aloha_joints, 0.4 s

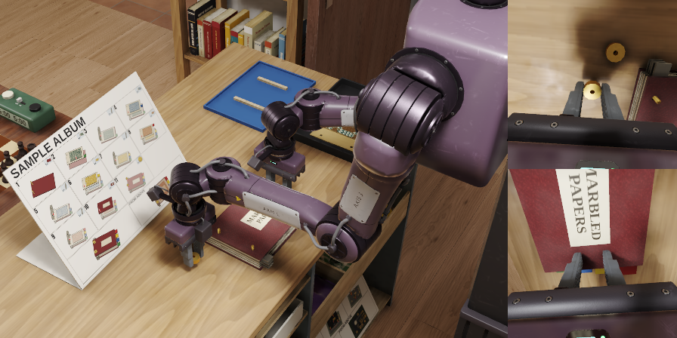R joints 9 -2 -23 79 -39 -87 -29, 434 -35 49, 0 0 -100, 100 0 0, 30. L joints 9 -4 -3 77 39 -85 143, 481 228 37, -1 0 -100, -4 -100 0, 24. Torso joints 927. Base. Camera -229 1032 1204, 43 -62 -65, -83 -56 0
[0.157, -0.064, -0.055, 1.338, 0.683, -1.484, 2.490, 0.22, 0.149, -0.026, -0.395, 1.387, -0.680, -1.521, -0.500, 0.27, 0.927, 0.000, 0.000, 0.000]

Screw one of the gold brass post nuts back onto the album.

[0.053, 0.068, -0.306, 1.611, 0.847, -1.678, 2.594, 0.00, 0.150, -0.024, -0.399, 1.382, -0.678, -1.518, -0.498, 0.27, 0.926, 0.000, 0.000, 0.000]
